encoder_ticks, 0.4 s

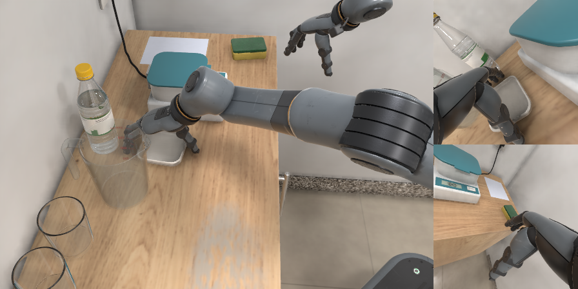R joints 96 32 -64 81 -116 88 -113, 574 95 960, 0 0 -100, 100 0 0, 96, tips 17 -13 122, 29 106 124, 6 107 125, -18 107 121. L joints -56 143 30 88 87 -39 80, 643 483 868, 3 1 -100, -77 -63 -2, 96, tips 17 26 116, 30 -118 116, 6 -120 117, -19 -119 114. Torso joints 491. Camera 72 800 1549, 53 -44 -73, -64 -77 -1
3144,2412,1319,2965,730,3050,761,96,17,-13,122,29,106,124,6,107,125,-18,107,121,1417,3680,2389,3054,3033,1607,2956,96,17,26,116,30,-118,116,6,-120,117,-19,-119,114,491

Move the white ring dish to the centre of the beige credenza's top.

3144,2412,1319,2965,730,3050,761,96,17,-13,122,29,106,124,6,107,125,-18,107,121,1426,3676,2391,3053,3040,1597,2945,96,17,17,120,29,-109,122,6,-111,123,-18,-111,119,491
